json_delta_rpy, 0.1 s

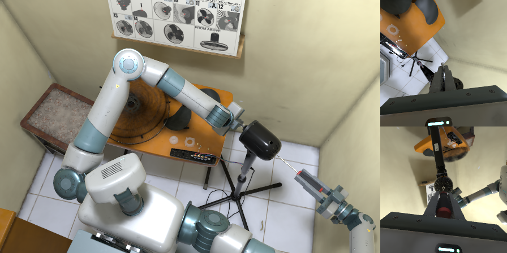R 409 -493 993, 43 90 -3, -85 42 30, 30. L 550 -207 981, 44 -25 -86, 78 -37 50, 7. Base. Camera -102 -276 2259, 40 18 -90, 35 -94 -3

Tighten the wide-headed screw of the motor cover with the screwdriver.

{"right": {"position": {"x": -0.2, "y": 0.1, "z": -0.4}, "rotation": {"roll": -5.0, "pitch": -10.3, "yaw": 0.7}, "grip": 0.00}, "left": {"grip": 0.00}}
